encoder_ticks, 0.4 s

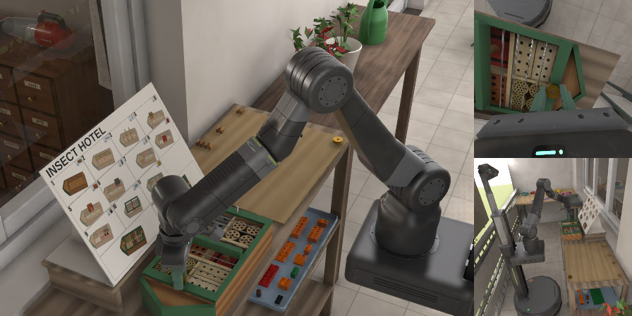R joints -51 48 74 0 58 33, 465 403 941, 0 0 -100, -32 95 0, 27. Torso joints 492. Base. Camera -94 1282 1995, 35 -74 -58, -90 -43 0
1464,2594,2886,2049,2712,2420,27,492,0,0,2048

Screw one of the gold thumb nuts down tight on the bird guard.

1463,2594,2885,2050,2712,2997,19,492,0,0,2048
